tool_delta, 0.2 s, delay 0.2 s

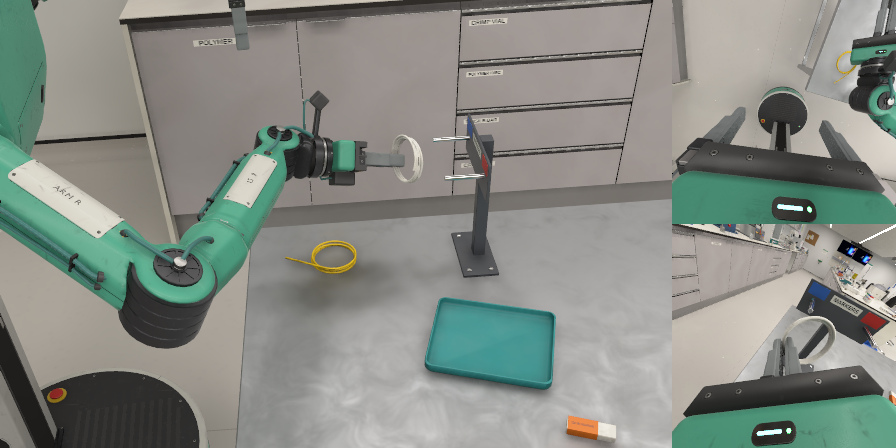R 66 657 1070, 93 26 26, 36 -53 -77, 4. L -188 472 1219, 0 100 0, 16 0 -99, 110. Camera 1698, -3 59 81, 100 5 0

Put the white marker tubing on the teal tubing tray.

R453541499523476486502 L500500500500500500500
